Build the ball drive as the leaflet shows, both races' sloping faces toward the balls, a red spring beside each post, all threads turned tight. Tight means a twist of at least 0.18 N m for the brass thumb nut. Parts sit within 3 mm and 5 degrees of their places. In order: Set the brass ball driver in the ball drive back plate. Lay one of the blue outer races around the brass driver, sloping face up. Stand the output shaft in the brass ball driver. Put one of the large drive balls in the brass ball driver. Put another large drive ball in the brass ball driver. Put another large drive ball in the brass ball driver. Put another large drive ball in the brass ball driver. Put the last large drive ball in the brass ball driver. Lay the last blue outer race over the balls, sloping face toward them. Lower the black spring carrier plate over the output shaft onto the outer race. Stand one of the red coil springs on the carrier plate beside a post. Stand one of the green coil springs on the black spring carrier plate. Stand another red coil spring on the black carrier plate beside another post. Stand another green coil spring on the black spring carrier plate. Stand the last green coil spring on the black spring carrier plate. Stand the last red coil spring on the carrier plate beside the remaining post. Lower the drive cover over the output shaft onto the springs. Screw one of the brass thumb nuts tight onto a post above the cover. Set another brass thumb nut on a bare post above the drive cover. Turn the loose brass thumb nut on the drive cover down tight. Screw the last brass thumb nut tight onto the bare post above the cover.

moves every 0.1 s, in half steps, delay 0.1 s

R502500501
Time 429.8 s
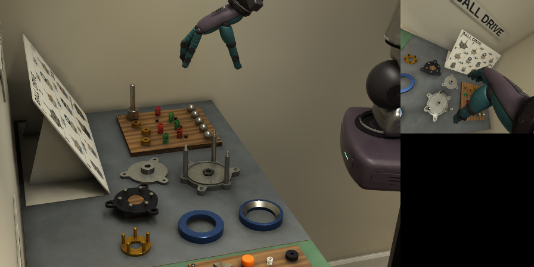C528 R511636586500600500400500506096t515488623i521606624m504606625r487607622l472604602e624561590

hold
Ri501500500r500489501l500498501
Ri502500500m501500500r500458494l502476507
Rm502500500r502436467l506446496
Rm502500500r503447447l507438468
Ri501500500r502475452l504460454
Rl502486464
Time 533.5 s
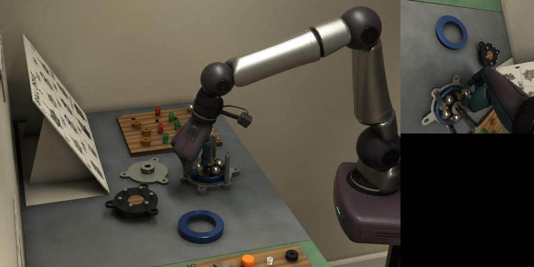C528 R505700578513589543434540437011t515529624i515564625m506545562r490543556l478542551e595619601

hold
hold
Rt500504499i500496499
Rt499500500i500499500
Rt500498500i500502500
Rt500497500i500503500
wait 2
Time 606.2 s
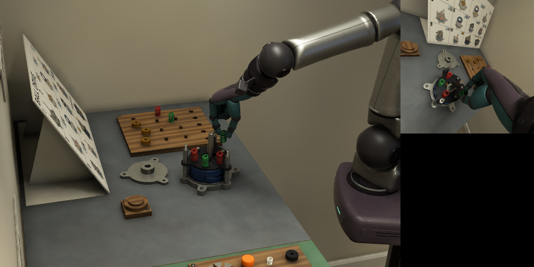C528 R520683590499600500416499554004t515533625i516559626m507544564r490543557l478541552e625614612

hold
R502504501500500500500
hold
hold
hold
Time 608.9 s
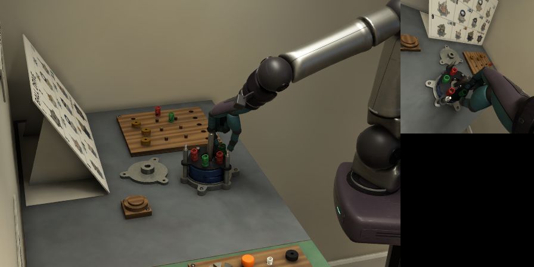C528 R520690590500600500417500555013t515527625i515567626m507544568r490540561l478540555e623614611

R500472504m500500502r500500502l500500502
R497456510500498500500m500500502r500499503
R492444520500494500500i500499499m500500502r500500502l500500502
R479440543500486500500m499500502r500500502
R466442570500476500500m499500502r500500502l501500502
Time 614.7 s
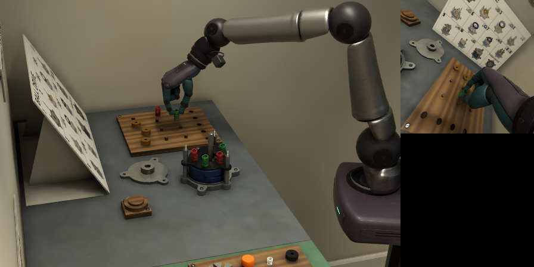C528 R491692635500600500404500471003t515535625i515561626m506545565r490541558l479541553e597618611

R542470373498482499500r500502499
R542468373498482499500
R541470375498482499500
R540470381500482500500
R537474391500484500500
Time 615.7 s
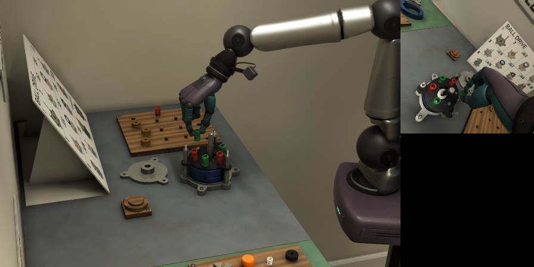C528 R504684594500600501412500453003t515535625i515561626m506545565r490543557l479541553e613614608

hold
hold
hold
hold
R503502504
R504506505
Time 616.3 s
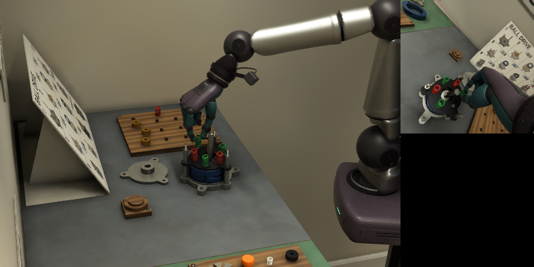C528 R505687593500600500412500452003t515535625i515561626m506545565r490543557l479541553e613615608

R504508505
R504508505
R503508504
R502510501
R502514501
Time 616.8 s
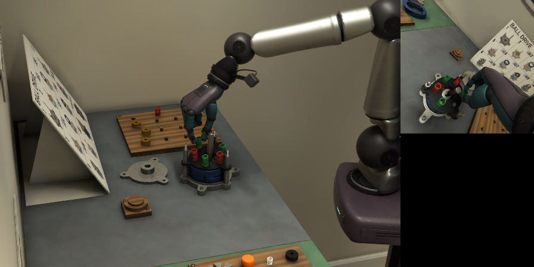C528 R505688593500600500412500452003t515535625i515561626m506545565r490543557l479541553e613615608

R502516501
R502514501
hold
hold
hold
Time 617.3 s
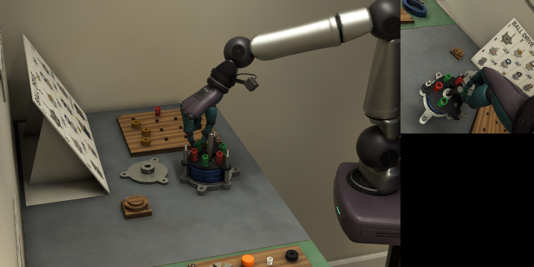C528 R505691593500600500412500452003t515535625i515561626m506545565r490543557l479541553e612615608

Rt500506498i501493498
Rt500502499i500498499
Rt500499500i500501500
Rt500497500i500503500
Rt500495500i500505500
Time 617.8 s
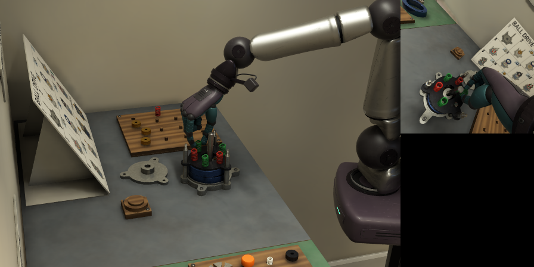C528 R505691593500600500412500452005t515534625i515563626m506545565r490543557l479541553e612615608

Rt500494500m500500502r500500503l500499502
Ri500502500m500499507r500500504l501498503
Rt500498500i500499500r500498506l500499505
R501496503m500501504r500500503l500499504
R501486503m500500502r500500502l500500503
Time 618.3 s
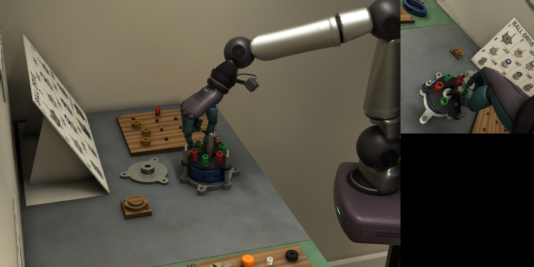C528 R505691593500600500412500452012t515528625i515566626m507544571r490542562l479539556e612615608

R501472507m500500502r500500502
R496458516499502502500l501500502
R491452529500504500500m500500502
R480456555500506500500r500499501
R470468579500510500500r500499501
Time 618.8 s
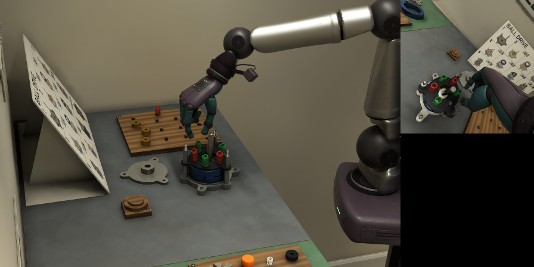C528 R504684596500600500412500453012t515528624i515565626m507544573r490541565l479539560e613615608

R459486605500512500500
R452500622500514500500r500499501
R449512631502516501500e429512501
R448516633502516501500
R447518635501516503500
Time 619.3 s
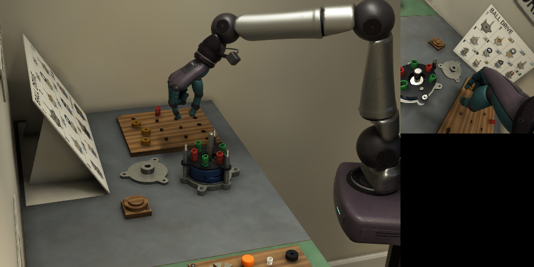C528 R495683618500600500408500461012t515528624i515565626m507544574r490540566l479539560e604616609

R447518635499516502500
R447518635500518500500
R447518635500518500500
R448518633502516501500
R449520631502516501500
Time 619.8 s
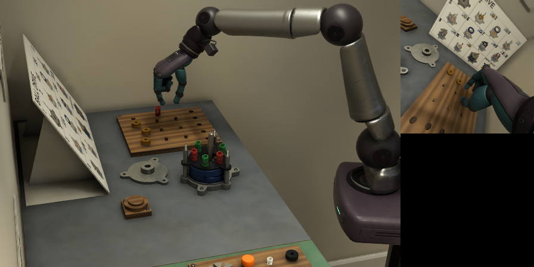C528 R482687647500600500404500473012t515528624i515565626m507544574r490540566l479539560e584623615

R458526611502514501500
R468532587
R480536555499506502500
R490536533499504502500
R495526513
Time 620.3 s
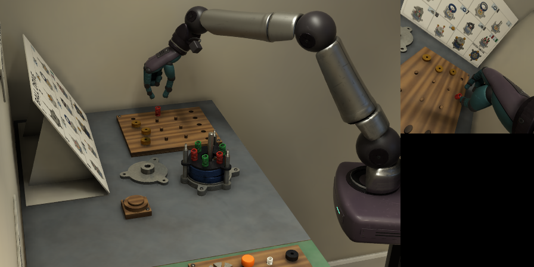C528 R476693664500600500402500480012t515528624i515565626m507544574r490540566l479539560e574629623

R500514504
hold
hold
hold
hold
R500512500t500497500i499503500e492504494
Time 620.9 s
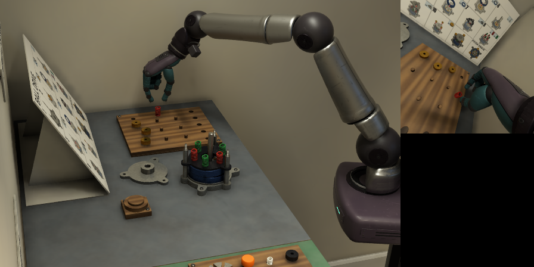C528 R476695664499600500402499480012t515528624i515565626m507544574r490540566l479539560e574630623

R500524500e489506494
R501532498e489508494
R503532499501502498500i500501500e492506498
R502526501
R502520501
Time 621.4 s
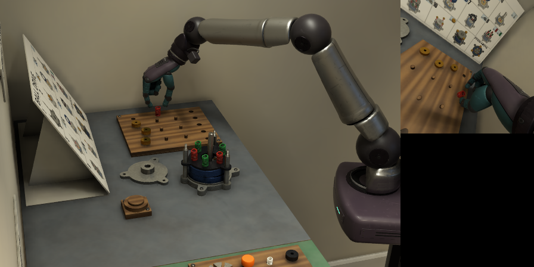C528 R475701664500600500402500481016t515525624i515568626m507544574r490540566l479539560e572631622

hold
R502506501
hold
hold
hold
Rt500506500i500494500
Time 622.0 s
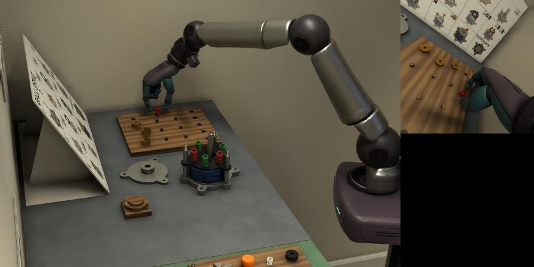C528 R475703664500600500402500481016t515525624i515568626m507544574r490540566l479539560e571631623

hold
Ri500494500
R503498499t500505500i501493500
Rt500504500i501494500
Rt500505500
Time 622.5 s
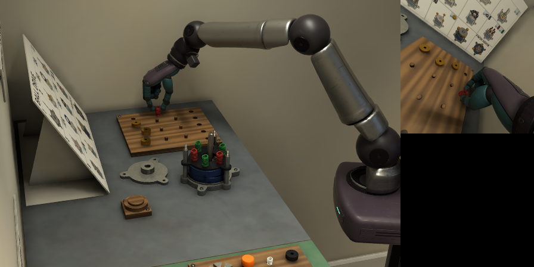C528 R475703664500600500402500481006t515532625i515560626m507544574r490540566l479539560e571631623

Rt501504498i501495498l500500499
Rt501508497i501492497m500500497r500500497l500500498
Rl500500497
R503490499t501509498i501491498m500500497r500500497
R504480497m500500497r500500497l501500497
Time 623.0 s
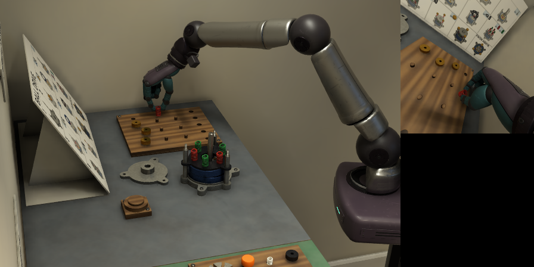C528 R475703664500600500402500481004t515532624i516559626m507544571r490540564l479539558e572631623

R506468492m500500497r500500497
R510462485500502500500
R518458469500506500500m500500497r500501497l500501498
R527456453500510500500
R540450428500514500500
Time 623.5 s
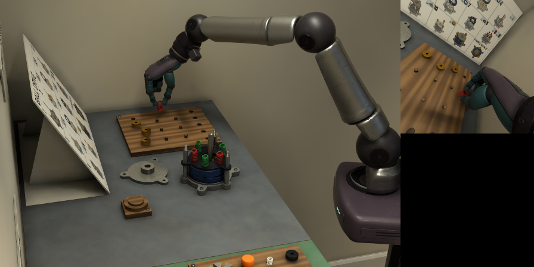C528 R477696661500600500402500483004t515533624i516559626m507544567r491540560l479540554e574629621

R553448408500520500500m500500497r499501499l500501498
R562446395500522500500
R566446388500524500500
R566448388500524500500r500501499
R566448388500524500500
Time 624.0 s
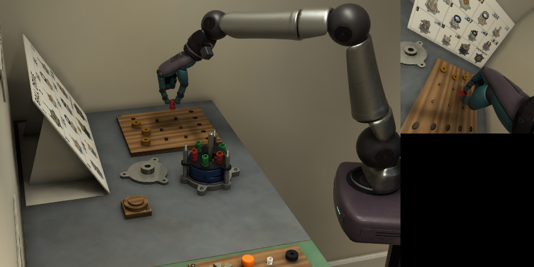C528 R488686642500600501400500497004t515533624i516559626m507544564r490541558l479541552e591620609

R564448387500524500500
R566446388500524500500
R566448388499524502500
R566452388499524502500
R567464386500524500500
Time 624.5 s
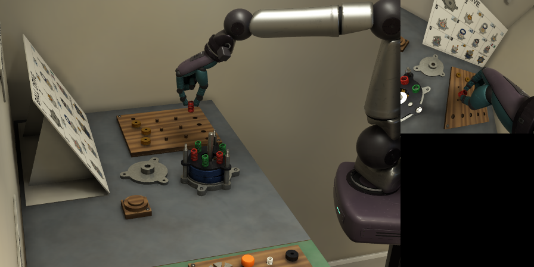C528 R502675617500600501401499515004t515533624i516559626m507544564r490542558l479541552e617614608

R566482388500524500500
R557514399500522500500
R547542419500518500500
R531558444498514499500
R519560467
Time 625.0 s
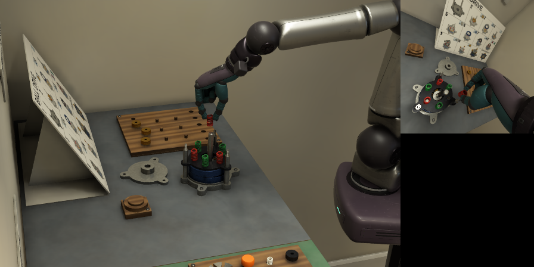C528 R512677599500600501404499527004t515533624i516559626m507544564r490542558l479541552e625614613

R510550485
R505540494
R503524499
R502512501
hold
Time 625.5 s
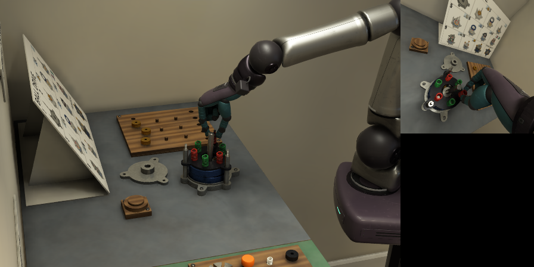C528 R513686595500600500405500530004t515533624i516559626m507544564r490542558l479541552e624614612

hold
hold
R501502503
R498504504
R498506504
R498506504
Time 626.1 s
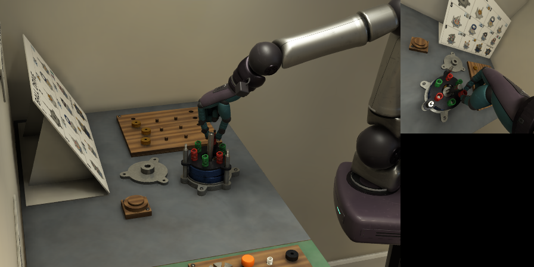C528 R513686596500600500405500530004t515533624i516559626m507544564r490542558l479541552e624614612

R501510503
R501512503
R502514501
R502514501
hold
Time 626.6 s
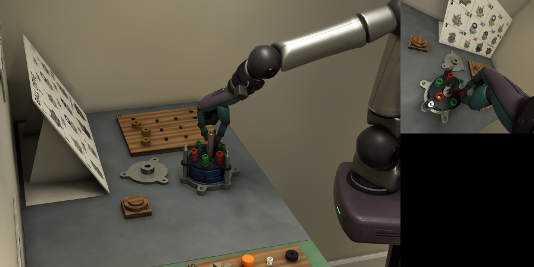C528 R513689596500600500405500530004t515533624i516559626m507544564r490542558l479541552e623614611

hold
hold
hold
Rt500506499i501493498
Rt500502499i500498499
Rt500499500i500501500
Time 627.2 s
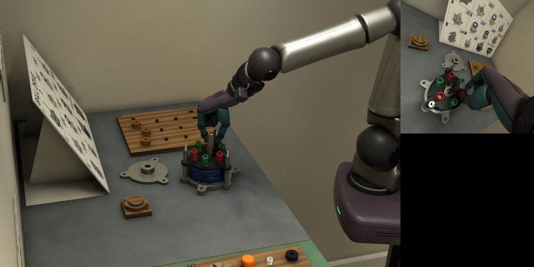C528 R513690596500600500405500530004t515532625i516559626m507544564r490542558l479541552e623614611

Rt500497500i499503500
Rt500495500i499505500
Rt500494500i499508499m500501503r500500503l500499503
Rt500498500i499505499m500500504r500500504
Rr500499503
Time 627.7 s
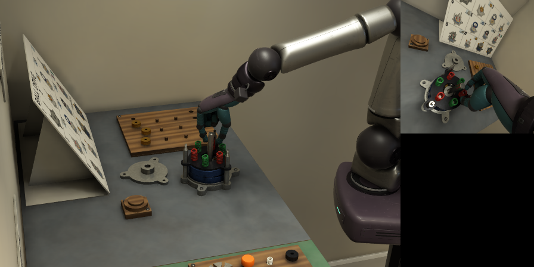C528 R513690596500600500405500530012t515528625i515564626m507545565r490542558l479541552e623614611

Rt500502500i500499500m500497505r500500502l501498503
R501494503m499498505r500500502l501498503
R501486503r500500502
R502478501r500500502l500500502
R502472501m500501502r500500502
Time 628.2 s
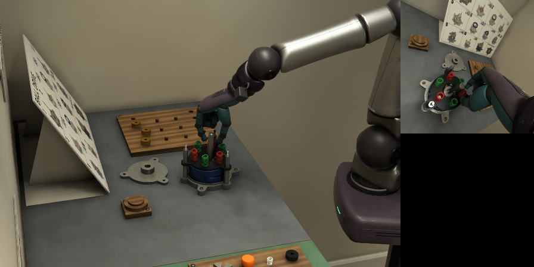C528 R513689596500600500405500530011t515528625i515566626m506542572r490541563l479538557e623614611

R502478501r500500502
Rl500501501
Rm500501501r500499501
Rr500499501
hold
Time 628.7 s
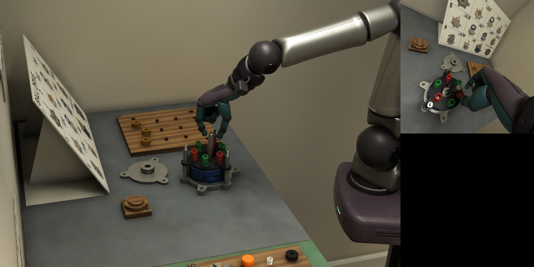C528 R513686596500600500405500530012t515528625i515566626m506544574r490540566l478539559e624614612

R502498501
hold
Rt500496500i500506501m500500504
Rt500484502i499519502m499505523
Rt500470501i505531501m497528544
Rt501468499i508532498m498548546
Rt500474496i508522496m499550528
Ri505511497m503539509
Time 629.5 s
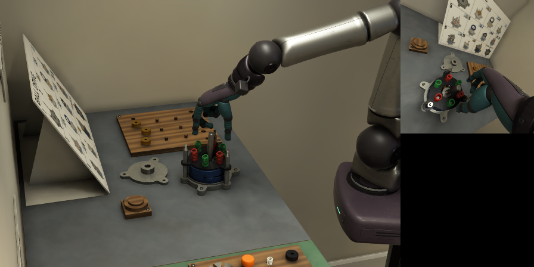C528 R513685596500600500405500530063t515502626i518595627m503565617r490540566l478539559e624614612

Rt500493498m503521500
hold
hold
hold
Rm500501500
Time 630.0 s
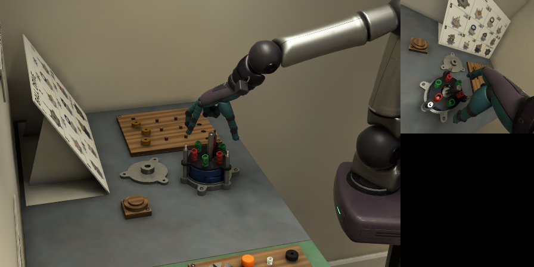C528 R513685596500600500405500530096t515488623i523604625m507606625r490540566l478539559e624614612

hold
R501496503t500511501i500494500m500494500
R499476502t500517501i500488500m500488500
R491456500t500516501i500488500m500488500
R468440497t500513500i501489500m500488500
R440440494500498500500t500512500i501487500m500488500
R408466490502496501500t500507500i500488500m500488500
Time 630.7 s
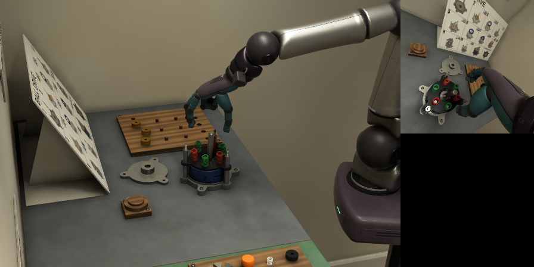C528 R510679595500600500405500530069t515507624i524589625m507591625r490540566l478539559e623614611

R385498487502494501500t500505500i500495500m500494500
R374530486499494502500t500502500i500497500m500495500e385522426
R371550487499494502500t500503500i500498500m500499500
R381570490t500513499i499492500m500494499r500500498l501500498
R394584492499496502500t500504500i500497500m500497500r499500500l501500500
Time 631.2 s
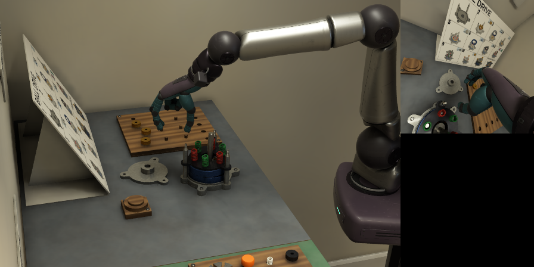C528 R487681592500600500403500526051t515514624i524579625m507581625r490540566l478539559e604617599

R422588493499496502500t500498500i500501500m500499500r500500501l500500501
R450582496
R473568499m500501500
R489554499
R497534501
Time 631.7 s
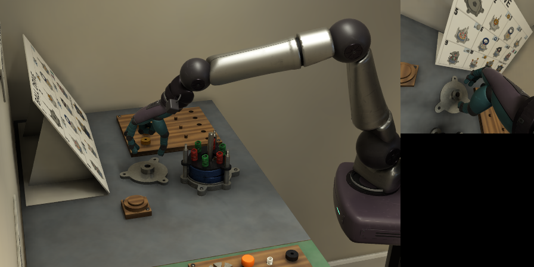C528 R474697591500600500403500524049t515515624i524579625m507580625r490540566l478539560e588623592

hold
hold
hold
hold
hold
R502512501
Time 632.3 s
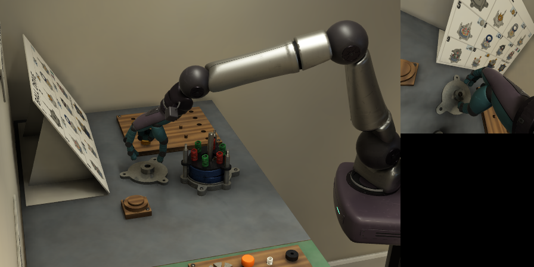C528 R473700591500600500403500524050t515514624i524579625m507580625r490540566l478539560e586624592

R502526501
R502534501
R502534501
R502526501
R502520501
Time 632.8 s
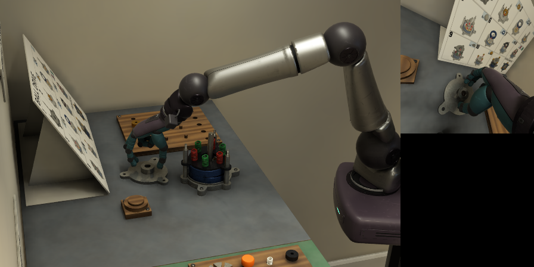C528 R473706591500600500403500524050t515514624i524579625m507580625r490540566l478539560e585625591

R502512501
hold
hold
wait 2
Rt500512500i500488500m500488500
hold
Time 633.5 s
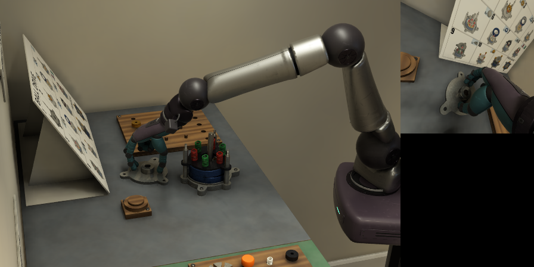C528 R473708591500600500403500524050t515514624i524579625m507580625r490540566l478539560e584625590

Rt500512500i500488500m500488500
Rt500509500m500495500
Rt500499500i500499500m499500500
Rt501512497i499494498m499494498r500500498l501500498
Rt502525491i498487496m499488495r500500497l501500497
Rt503534486i498483494m500484493
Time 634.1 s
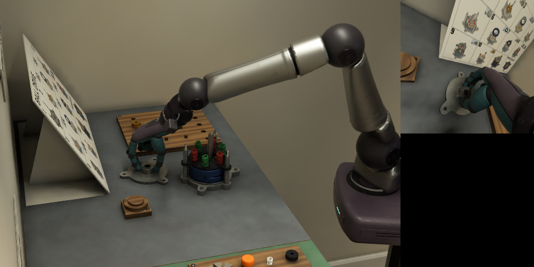C528 R473708591500600500403500524028t515524624i524567625m506567625r490540565l479539559e584625590

R501496503t503533487r500500497l501500497
R502490501t503533487i497482494m500483493r500500497
R502480501i497482494l501500498
R502472501r500500497l500500498
R504462502l500500498
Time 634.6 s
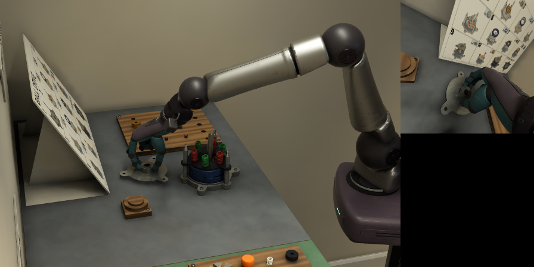C528 R473707591500600500403500524026t515526624i524566625m506567625r490540561l480539555e584625591

R504452502
R506438501r500501497l500501498
R509422500
R516408499
R525396500500498500500
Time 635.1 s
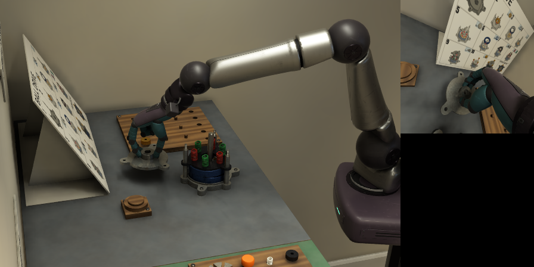C528 R474694591499600500403499524026t515526624i524566625m507567625r491541557l479540552e589623593

R542396497r499501499l500501499
R562404494
R577426491
R581448493
R572468492r500502499
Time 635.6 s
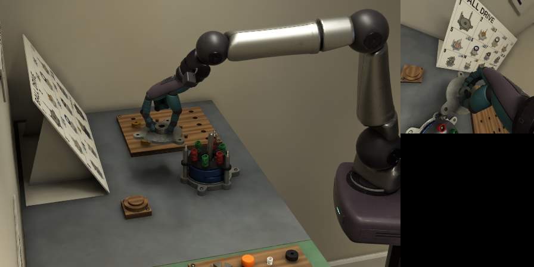C528 R484678589499600500403499523026t515526624i524566625m507567625r490542557l478541551e598619596

R559480495499500497500
R542488497
R525492500
hold
hold
